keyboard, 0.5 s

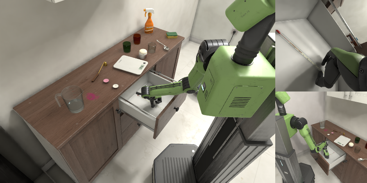R 161 1045 880, 18 97 -19, 62 5 79, 12, tips 17 28 106, 17 66 108, 6 44 74, -10 40 66. Camera 1625, 1 71 70, 100 -2 0

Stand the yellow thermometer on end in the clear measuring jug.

> f9
